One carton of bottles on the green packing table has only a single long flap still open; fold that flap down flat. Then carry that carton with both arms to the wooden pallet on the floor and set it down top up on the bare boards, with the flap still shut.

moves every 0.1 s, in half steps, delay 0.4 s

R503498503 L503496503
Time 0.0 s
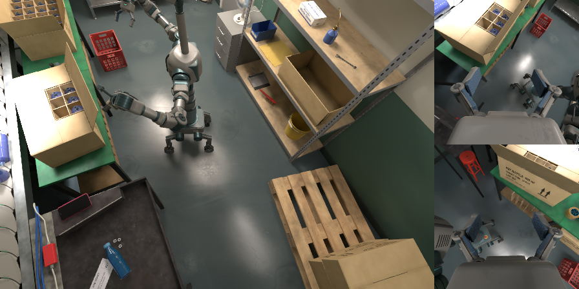C564 R369752582471564429408500539096e399779668 L381748425440565548552486584096e469769411

hold
L505496503
L509494502500498502500
L515492501501498504500
L518490498501498504500
L520488499503498503500e512504499
L523486501503496505500e516506498
L525486500504496507500e514512497
L527486502504498507500e514518497
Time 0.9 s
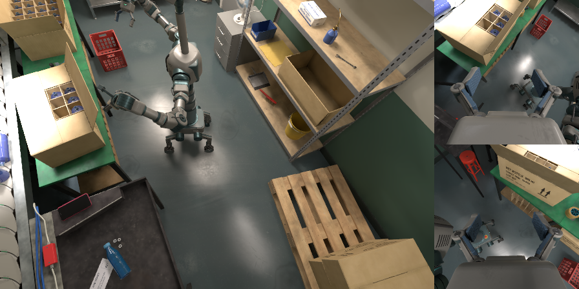C564 R369752583471564429408500538096e399779668 L382747425439563547551486585096e470770411

L528486504504498507500e509520496
L528486506506496507500e509522496
L529486507506498509500e509524496
L528484512505500511500e505526495
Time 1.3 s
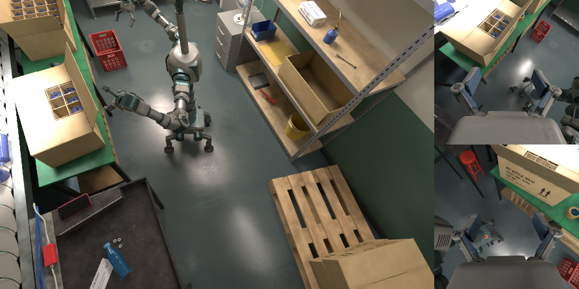C564 R369752583471564429408500538096e399779668 L387745424435560547549486586096e473773410

L527482516505500511500e503526495
L525482519504502509500e497526497
L524482523504502509500e491526496
L521480528505504511500e488524495
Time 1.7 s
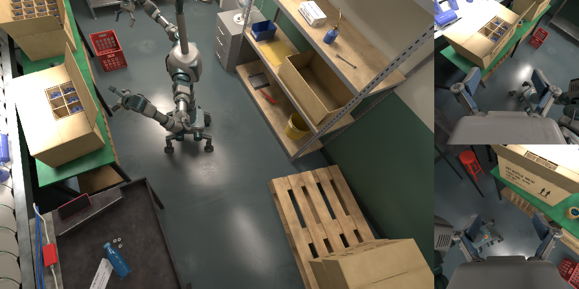C564 R369752583471564429408500539096e399779668 L392743424431553548549485586096e475779409

L523478534503504512500
L524476538503506512500
L522474540501506512500e479512499
L519472543498506511500e494502501
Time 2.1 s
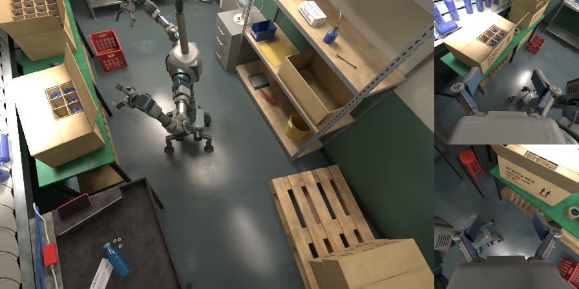C564 R369752583471564429408500539096e399779668 L398740428427546550550486585096e474785408

L514476550498508511500
L502494567493516506500
L478526594485526496500
L460558617476534485500
